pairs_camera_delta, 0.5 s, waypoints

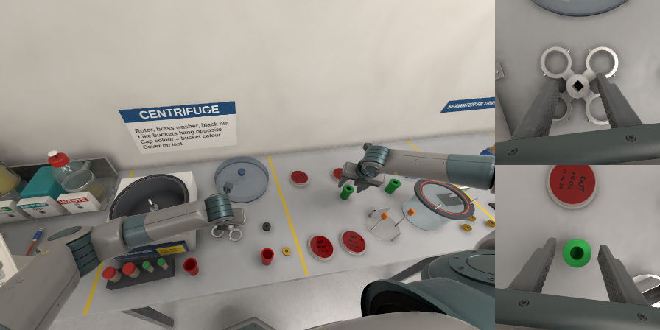R 430 92 846, 14 42 90, 92 28 -27, 62. L -74 222 781, 2 40 92, 100 3 -3, 56. Base. Head -18 46. Camera 747, 0 -69 -72

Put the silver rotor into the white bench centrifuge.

R: position x=+0 y=+3 z=+3 grip=-34 | L: position x=+0 y=+2 z=+3 rotation rx=+0.1 ry=+0.0 rz=-0.1 grip=-40
